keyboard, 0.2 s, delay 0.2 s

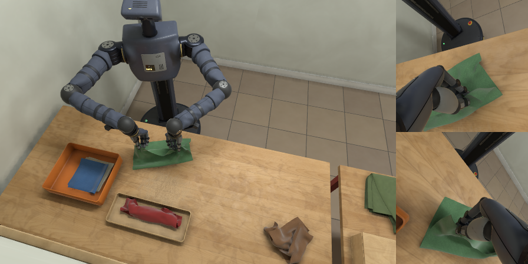R -318 1124 624, 5 91 -42, 12 41 90, 0, tips 14 43 125, 20 53 127, 4 52 127, -13 47 122, -28 49 109. L -114 1136 621, 5 91 -42, 23 -42 -88, 0, tips 15 -35 126, 23 -50 125, 3 -49 127, -12 -45 120, -28 -49 109. Base. Camera 1219, -1 85 53, 100 1 0

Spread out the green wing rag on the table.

R> a1 f10 w10 q2 j1 L> a1 f9 w8 i1 e2 l1
